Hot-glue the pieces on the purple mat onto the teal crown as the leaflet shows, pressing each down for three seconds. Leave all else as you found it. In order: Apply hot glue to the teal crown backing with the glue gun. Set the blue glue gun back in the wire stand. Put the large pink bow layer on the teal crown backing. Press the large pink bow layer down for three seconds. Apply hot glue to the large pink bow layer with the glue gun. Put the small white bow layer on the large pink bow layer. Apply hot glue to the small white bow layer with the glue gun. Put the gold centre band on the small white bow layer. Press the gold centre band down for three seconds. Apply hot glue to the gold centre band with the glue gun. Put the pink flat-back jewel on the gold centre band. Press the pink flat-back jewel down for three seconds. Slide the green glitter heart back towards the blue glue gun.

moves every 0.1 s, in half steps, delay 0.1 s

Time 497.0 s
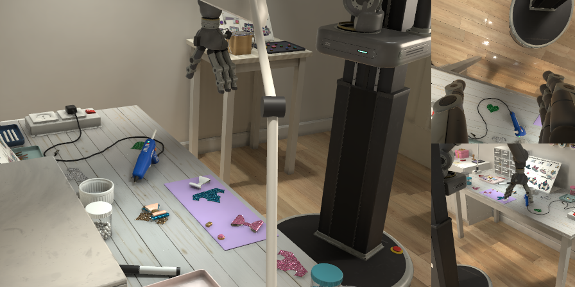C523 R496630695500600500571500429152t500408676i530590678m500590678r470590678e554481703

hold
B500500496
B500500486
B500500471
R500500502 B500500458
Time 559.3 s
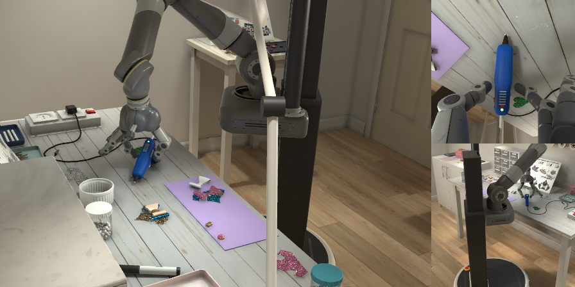C523 R454664614506596527403500523046t500464676i530621660m500534678r470622659e464553682

Rt500505500m500494500
Rt500505500m500494500
Rt500505500
Rt500501500m500498499
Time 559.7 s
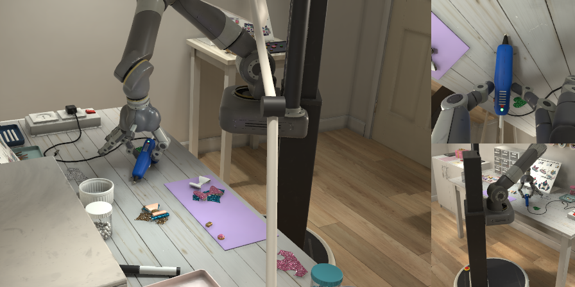C523 R454664614506596527403500523032t500470676i530623659m500526679r470625657e464553682

Rt500508497i500500499m500486495r500498501
Rt500517494i500497503m500473489r500495504
Rt500523491i500493506m500465484r500492507
Ri500492506r500492506
Rt500523492i500492506m500466485r500492506
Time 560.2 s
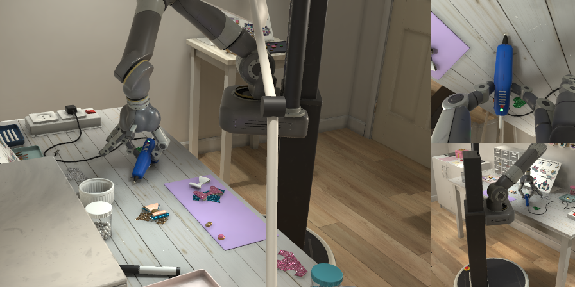C523 R454664614506596527403500523029t500472676i530619662m500524678r470620661e464553682

Ri500493505r500492506
Ri500493504r500492505
Ri500494504r500492505
Ri500495503r500492505
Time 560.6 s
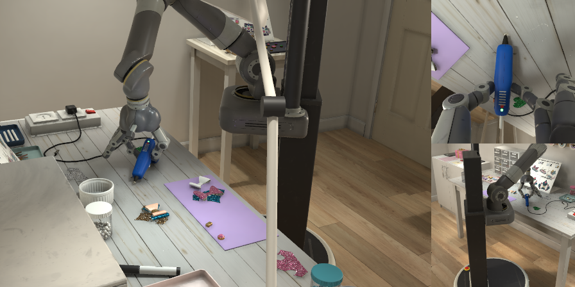C523 R454664614506596527403500523028t500472675i530610669m500524678r470611668e464553682

Ri500494503r500492505
R500494500i500496502r500493504
R500476500i500496502r500496502
R503458497i500496502
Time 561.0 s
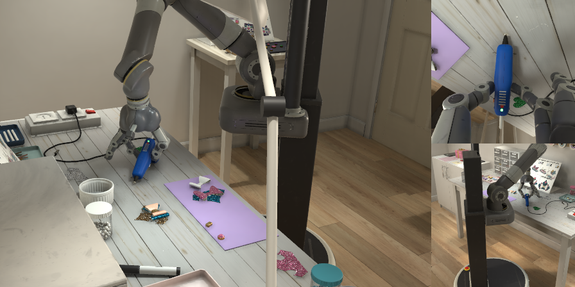C523 R454664614507596527403500523028t500472675i530602673m500524678r470601674e464553682

R514452489500490500500i500496502r500498500
R526460478502480500500e515486486
R538474467502472500500i500497501r500497501e510496473
R543488462502468500500r500497501
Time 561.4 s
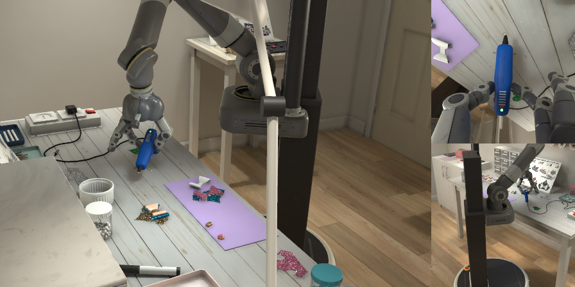C523 R457654611505596527401500515028t500472675i530599675m500524678r470597675e468548682

R544494459504466501500
R545494461504466501500i500498501
R547494461502466500500
R545494461500466500500
